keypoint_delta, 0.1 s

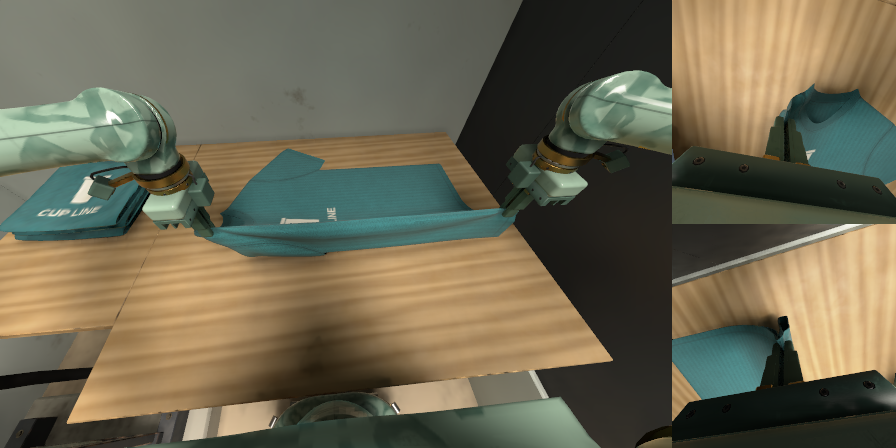R 362 352 314, -1 100 1, 7 1 -100, 3. L -254 352 264, 0 100 0, -9 0 100, 4. Base. Head -5 52. Camera 484, 0 79 62, 100 0 0

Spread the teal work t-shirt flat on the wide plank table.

R502518484500499495500499504 L501517484500501495500501504 B500500500 E501500
